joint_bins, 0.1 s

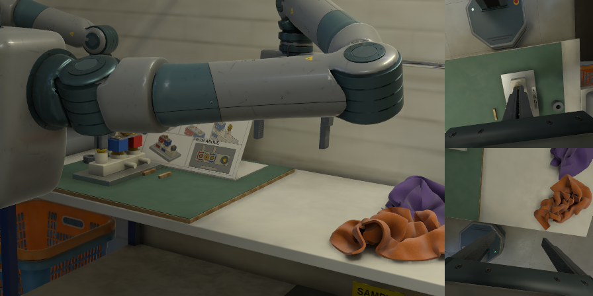R joints 116 78 -91 124 -72 107 -131, 417 -434 220, 0 0 -100, 0 -100 0, 128. L joints 110 34 -109 117 -78 76 79, 524 132 106, 0 0 -100, 1 100 0, 3. Torso joints 546. Base. Camera -775 -967 495, 84 49 -23, 51 -86 4

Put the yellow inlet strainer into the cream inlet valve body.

128 128 128 128 128 128 128 255 127 128 128 128 127 127 128 1 128 128 128 128
